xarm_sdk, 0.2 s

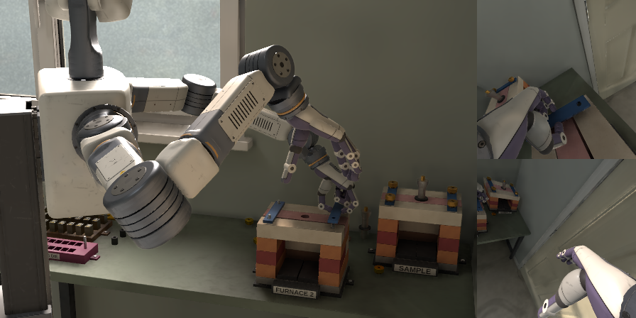R 420 -381 491, 0 0 -100, 100 0 0, 96, tips 15 -12 123, 21 106 124, 4 106 125, -13 107 122, -28 104 102. L 682 114 196, -8 -14 -99, -84 54 -1, 12, tips 18 -28 107, 17 -64 108, 6 -45 63, -10 -43 56, -22 -42 51. Base. Camera -41 -1502 896, 26 92 -30, 96 -27 0
right.set_servo_cartesian([420.3, -380.7, 491.1, -179.9, 0.0, 89.9])
right.set_gripper_position(850)
right.move_thumb(15.0, -12.0, 123.1)
right.move_index(21.1, 105.7, 124.2)
right.move_middle(4.0, 106.3, 125.3)
right.move_ring(-12.5, 106.7, 121.6)
right.move_little(-28.1, 104.4, 102.2)
left.set_servo_cartesian([682.2, 113.5, 196.5, -179.4, -9.4, -122.4])
left.set_gripper_position(105)
left.move_thumb(17.7, -27.8, 106.9)
left.move_index(17.5, -64.3, 108.2)
left.move_middle(6.2, -45.2, 62.6)
left.move_ring(-10.0, -42.8, 56.1)
left.move_little(-21.9, -41.8, 50.9)
base.move(0.0, 0.0, 0.0)

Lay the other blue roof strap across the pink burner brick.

right.set_servo_cartesian([420.0, -380.9, 491.0, -179.9, 0.0, 89.9])
right.move_thumb(14.9, -12.0, 123.1)
left.set_servo_cartesian([682.2, 113.5, 195.5, -179.5, -9.4, -122.4])
left.set_gripper_position(0)
left.move_thumb(17.7, -35.8, 102.8)
left.move_index(19.2, -54.3, 103.2)
left.move_middle(6.3, -44.9, 63.2)
left.move_ring(-10.1, -43.0, 56.0)
left.move_little(-21.5, -41.8, 50.8)
